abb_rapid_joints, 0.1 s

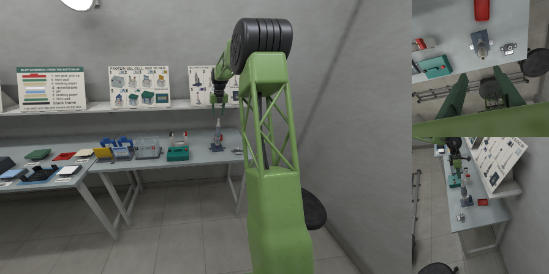R joints -1 30 81 0 69 0, 887 12 1097, 0 0 -100, 2 -100 0, 54. Torso joints 503. Base. Camera 30 185 1447, 85 -9 -52, -11 -99 0
MoveAbsJ [-0.9,29.6,81.3,-0.2,69.2,0.0], vmax, fine, tool0;
g_MoveTo 53.6;
Set_torso [502.8];
Set_base [0.0,0.0,0.0];

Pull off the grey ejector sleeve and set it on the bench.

MoveAbsJ [-0.4,31.5,81.7,-0.2,66.8,-0.1], vmax, fine, tool0;
